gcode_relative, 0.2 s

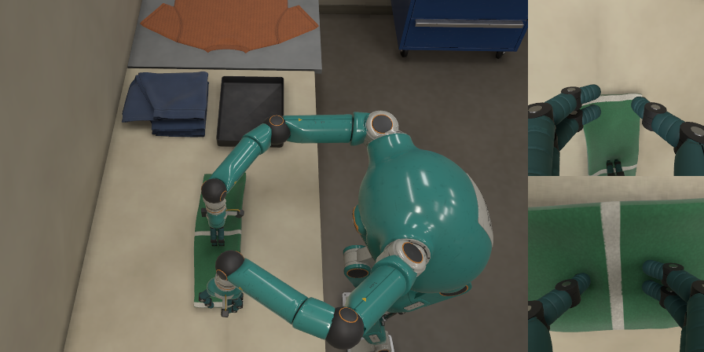R 601 3 22, 0 0 -100, 0 100 0, 53, tips 0 -35 145, 12 35 146, -12 35 147. L 577 311 158, 17 1 -99, 99 -2 17, 31, tips 0 24 145, 12 -23 147, -12 -23 146. Base. Camera 457 950 1651, 0 -58 -81, -100 0 0

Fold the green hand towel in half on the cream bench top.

T1 G91 G1 X0.6 Y0.5 Z-1.0 A0.0 B0.0 C0.0 S33.8
T1 M100 (thumb) 0.0 1.9 0.1
T1 M100 (index) 0.0 -1.6 0.0
T1 M100 (middle) 0.0 -1.6 -0.1
T2 G91 G1 X0.0 Y0.0 Z0.0 A0.0 B0.0 C0.0 S30.3
